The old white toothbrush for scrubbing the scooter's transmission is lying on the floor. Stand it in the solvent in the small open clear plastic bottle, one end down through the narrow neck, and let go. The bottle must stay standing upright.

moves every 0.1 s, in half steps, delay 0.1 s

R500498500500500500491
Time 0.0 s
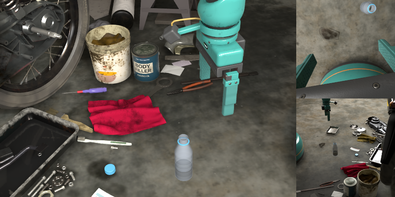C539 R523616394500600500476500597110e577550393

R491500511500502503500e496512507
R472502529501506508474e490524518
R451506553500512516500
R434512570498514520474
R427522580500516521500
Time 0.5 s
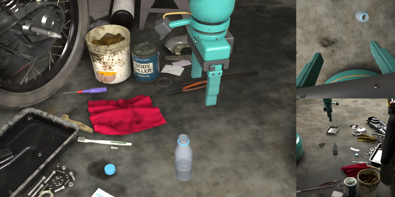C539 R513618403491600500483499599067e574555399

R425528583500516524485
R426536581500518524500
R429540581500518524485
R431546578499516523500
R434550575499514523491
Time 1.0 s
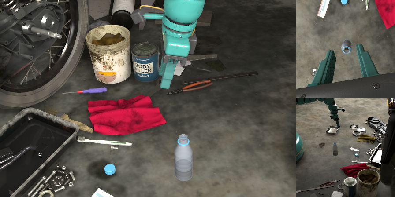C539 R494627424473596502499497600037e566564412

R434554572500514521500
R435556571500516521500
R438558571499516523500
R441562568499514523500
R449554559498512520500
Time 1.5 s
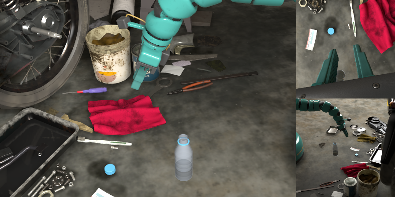C539 R476643442457590507513498599028e558575429

R462542546498508514500
R478524526499504510500
R492512512
hold
hold
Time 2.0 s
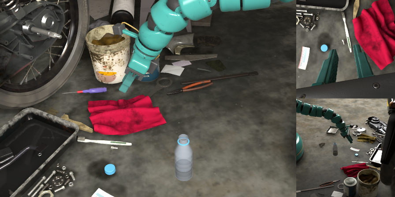C539 R470649449451587509517499599028e555578436

hold
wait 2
R501496498
R503496497
hold
hold
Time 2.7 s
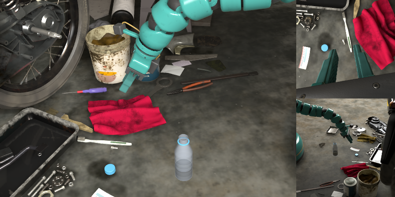C539 R471649449451587509517500599028e555578436

hold
R500500500
R500506500
R500516500e497512500
R500526500e498526496
R500538500e500540497
R500546500e499548504
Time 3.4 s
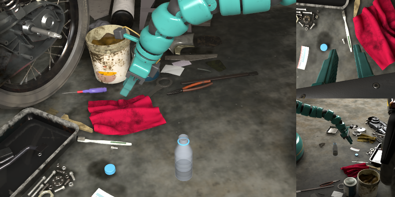C539 R470653449451587509517500599028e555581436

R501550498e499546504
R500546500e499544504
R500540500e500542503
R500536500e500540500
R500538500e500540500
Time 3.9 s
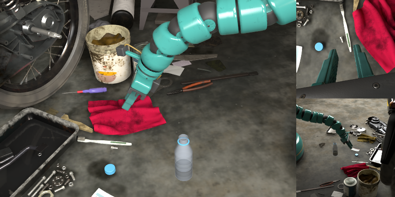C539 R470666449451587509517500599028e555593436

R500538500e500540500
R500540500e500540500
R500538500e500540500
R500538500e500540500
R501538498e500540500
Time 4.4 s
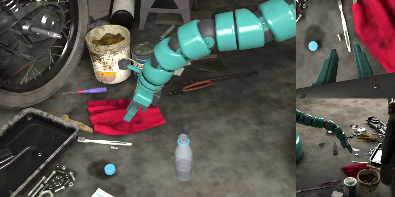C539 R470677449451587509517500599028e555605436

R502536501e500540500
R500536500e500540500
R500538500e500542500
R501540498e500542500
R500538500e500540500
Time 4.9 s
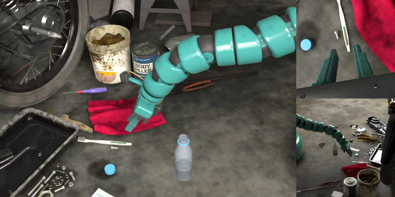C539 R470687449451587509517500599028e555614436

R500532500e501538498
R500522500e501534496
R500512500e501520496
hold
hold
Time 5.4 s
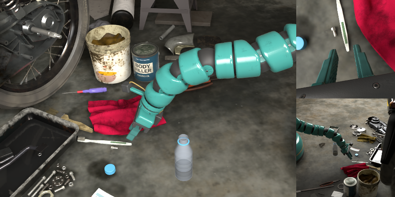C539 R470694449451586509517500599028e555623435

R493512502
R486526504
R483532504
R482530503
R486526501
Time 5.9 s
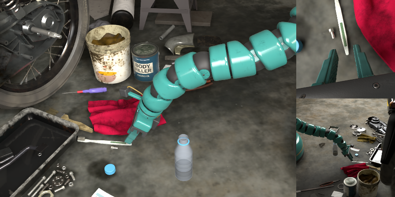C539 R467700450451586509517499599028e550623441

R492520501
R493512502
R494508500
hold
R498502499
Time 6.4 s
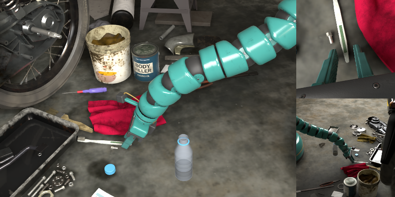C539 R465704450451586509517499599028e547623444

hold
hold
hold
R500498500500500500472
hold
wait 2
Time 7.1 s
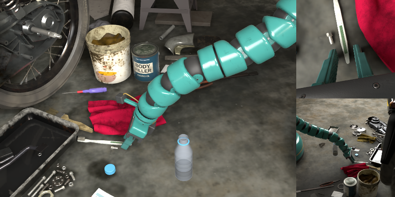C539 R465705450451587509517500599022e546623444

hold
hold
R504492498
R510480498
R515462498
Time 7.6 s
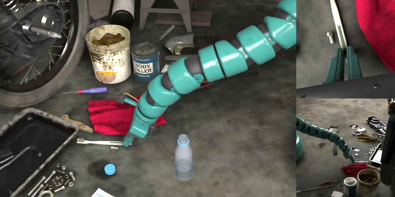C539 R466704449451587509517500599007e547623444

R521446497
R524440497
R524448494
R515458498
R511474496
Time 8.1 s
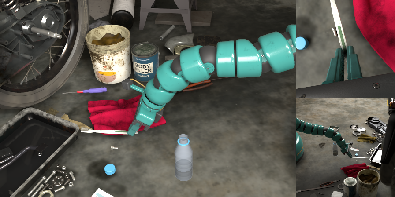C539 R472691449451587508517500599007e556622435

R503484500
R500492500
R500496500
hold
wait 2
Re503508505
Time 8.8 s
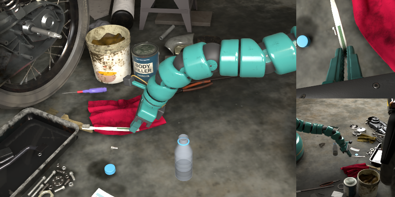C539 R472689449451587509517500599007e557621432

Re505516512
Re505518515
R500498500e505518518
Re504516520
Re504514520
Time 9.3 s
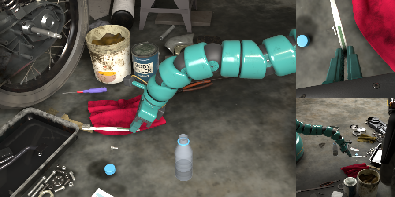C539 R473689449451587509517500599007e559625436

Re504512522
Re503512524
Re502510525
Re502508525
Re500506527
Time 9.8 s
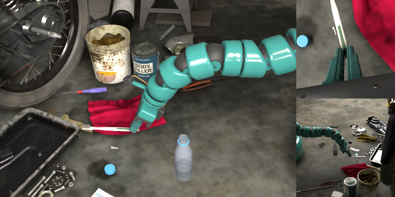C539 R473689449451587509517500599007e560628442

Re500504527
Re498502527
Re498498527
Re498496527
Re496496526
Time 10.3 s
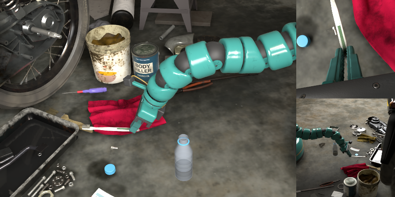C539 R473689449451587509517500599007e559628449

Re496494526
Re495492524
Re493490523
Re494488522
Re493486520
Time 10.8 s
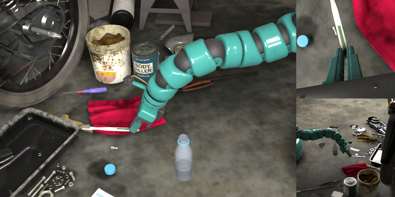C539 R473689449451587509517500599007e558626456

Re491484519
Re493482517
Re492482515
R500496497e492482512
Re491480511
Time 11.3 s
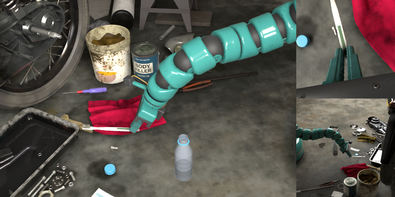C539 R472689449451587509517500599007e556621460

Re494480510
Re492480509
Re492480506
Re493480505
Re493482502
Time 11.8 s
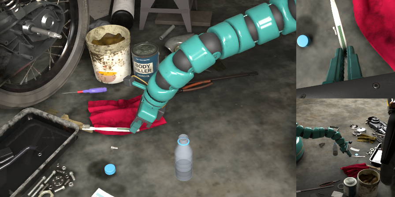C539 R472689449451586509517500599007e554616462

Re492480501
Re492480501
Re491480498
hold
Re494486498
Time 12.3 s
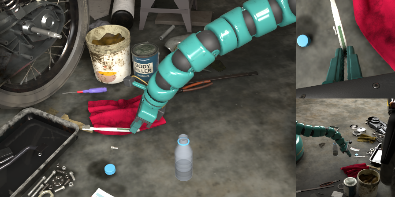C539 R472689449451587509517500599007e552611462

R503482497494506498500
R503454500486514495500
R507434495475522492500
R509426489471526491500
R511422488470528489500
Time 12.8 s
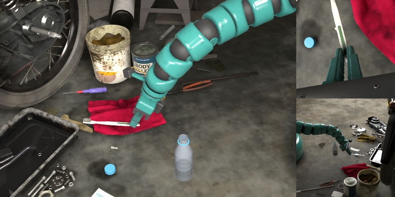C539 R473681448454589505526508596007e551605466

R518416486465532488500
R523406480459536486500
R527400476457540486500
R535402472455542485500
R539408468452542485500
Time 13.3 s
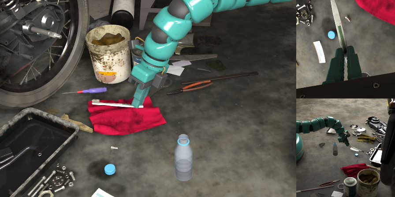C539 R480657442463592487558534574007e552592479

R540414463451542483500
R544422462452542482500
R546428460454542483500
R544434459454544486500
R543442458452542485500
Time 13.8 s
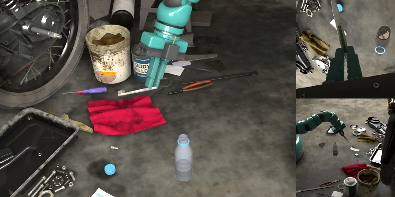C539 R492637432466587464585545529007e559587489

R543450460452542485500
R540456463452542485500
R539464465451544486500
R533472468451544486500e558518516
R531480471454542486500
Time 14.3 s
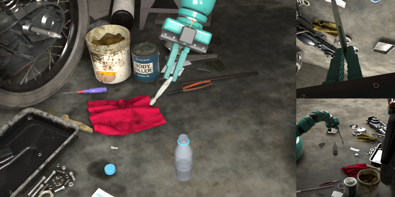C539 R502626423459573445591534477007e571591494

R527486476454542486500
R520492480455540487500e563564486
R515496486460536488500e560582471
R505500494467530489500e549566471
R501502498474524493500e538548475
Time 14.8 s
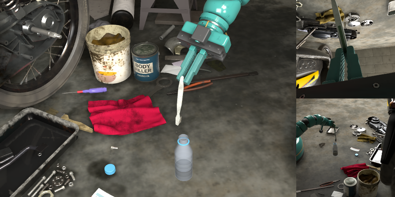C539 R508624417446556437579506439007e585604490

R501506498483518495500e531542474
R500508500490512496500e522536474
R500508500494506498500e514528478
R500510500e510522482
R500510500e508518485
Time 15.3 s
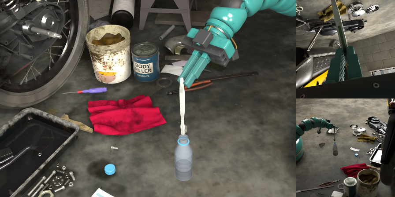C539 R508627417441550437571495430007e591613485

R500508500e506518484
R501504498e505512488
R501502498
hold
hold
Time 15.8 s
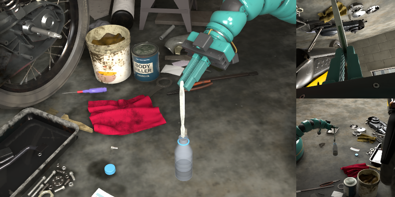C539 R508629417441550437571495430007e592615482

hold
R499500502
R497502503
hold
R500502500
R500506500
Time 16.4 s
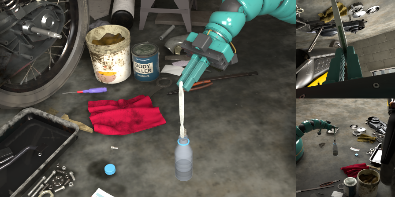C539 R507629418441550437571495430007e592615482

R500510500
R501510498
R501506498
R501502498
R500500500
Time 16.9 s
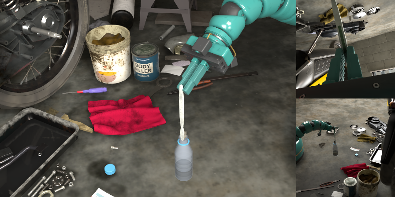C539 R508632418441551437571495430007e592616482

hold
hold
hold
R500510500
R500524500
R501538498
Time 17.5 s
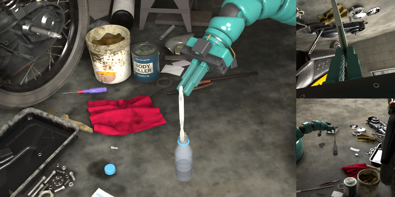C539 R507634418441550437571495430007e593617482

R502548501e511514502
R505570504e517518505
R507586504e521526500
R509596502e519534493
R504594501e515536489
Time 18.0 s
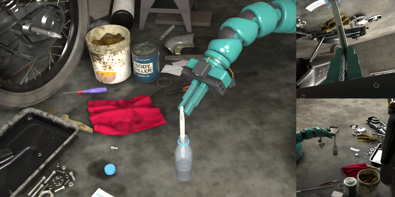C539 R508650418442550436571495430007e595621482

R504574501e509528489
R502548501e507518492
R502528501e504512495
R501516498e501508496
R501506498e501502498
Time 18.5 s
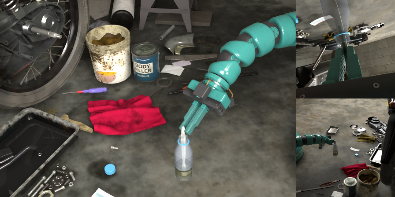C539 R509665418441550437571495430007e598628480

hold
hold
hold
hold
hold
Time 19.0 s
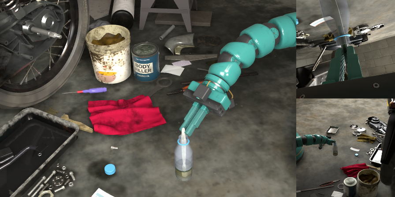C539 R509666418441551437571495430007e598628480

R499500502
hold
hold
hold
R500498500500500500527
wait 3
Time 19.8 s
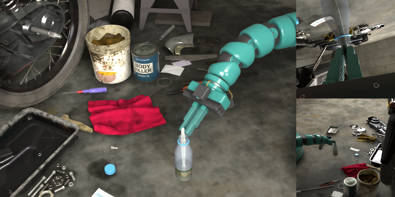C539 R508666418441550437571495430009e597628480

hold
hold
R506492502
R511480509
R520464520
